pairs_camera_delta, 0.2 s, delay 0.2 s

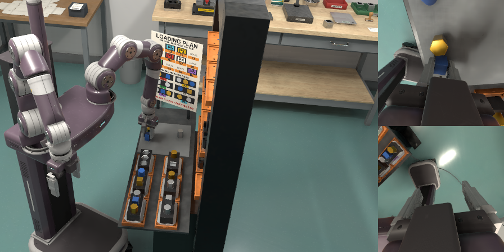R -424 196 1408, -7 79 61, -47 51 -72, 94. L -219 48 2185, -7 79 61, 94 26 -23, 32. Base. Camera 1399, 7 -79 -60

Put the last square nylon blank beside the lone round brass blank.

R: position x=+0 y=+0 z=+0 | L: position x=+0 y=-6 z=-5 rotation rx=+0.1 ry=+0.1 rz=-0.1 grip=-32 | base forward=+0 left=+0 turn_left=+0.0
